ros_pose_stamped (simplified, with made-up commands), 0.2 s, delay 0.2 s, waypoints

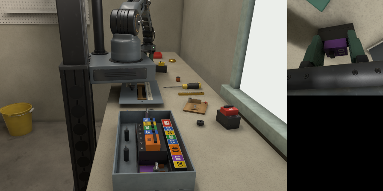R 277 537 59, 0 0 -100, -69 72 -1, 45. Base. Camera -51 -1037 404, 17 91 -37, 98 -18 1
pose: {position: {x: 0.2768, y: 0.5373, z: 0.0589}, orientation: {x: -0.372, y: 0.928, z: -0.003, w: 0.001}}
gripper: {position: 0.0452}
base: {forward: 0.0000, left: 0.0000, turn_left: 0.000}

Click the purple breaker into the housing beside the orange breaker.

pose: {position: {x: 0.2769, y: 0.5374, z: 0.0590}, orientation: {x: -0.369, y: 0.930, z: 0.001, w: 0.001}}
gripper: {position: 0.0052}
